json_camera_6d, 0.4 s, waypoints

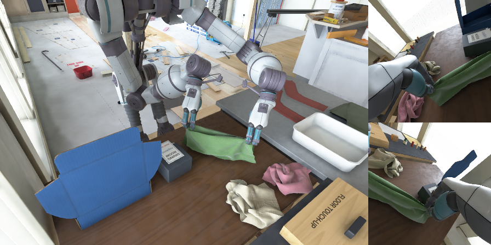R 32 7 974, -5 82 57, -33 53 -78, 0, tips 19 54 151, 31 64 154, 5 66 154. L 275 69 909, -5 82 57, 33 -53 79, 0, tips 21 -49 154, 30 -66 155, 6 -61 154. Base. Camera 736, 3 -79 -61
{"right": {"position": [0.032, 0.007, 0.974], "rotation": [0.941, 0.231, -0.246, -0.334, 0.527, -0.782], "gripper": 0.000, "thumb": [0.019, 0.054, 0.151], "index": [0.031, 0.064, 0.154], "middle": [0.005, 0.066, 0.154]}, "left": {"position": [0.275, 0.069, 0.909], "rotation": [-0.943, -0.228, 0.241, 0.328, -0.526, 0.785], "gripper": 0.000, "thumb": [0.021, -0.049, 0.154], "index": [0.030, -0.066, 0.155], "middle": [0.006, -0.061, 0.154]}, "base": [0.000, 0.000, 0.000]}

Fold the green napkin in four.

{"right": {"position": [0.042, 0.006, 1.012], "rotation": [0.941, 0.230, -0.247, -0.330, 0.472, -0.818], "gripper": 0.000, "thumb": [0.025, 0.081, 0.138], "index": [0.029, 0.044, 0.144], "middle": [0.007, 0.055, 0.148]}, "left": {"position": [0.284, 0.067, 0.945], "rotation": [-0.943, -0.229, 0.243, 0.325, -0.464, 0.824], "gripper": 0.000, "thumb": [0.022, -0.059, 0.151], "index": [0.030, -0.059, 0.153], "middle": [0.006, -0.060, 0.153]}, "base": [0.000, 0.000, 0.000]}
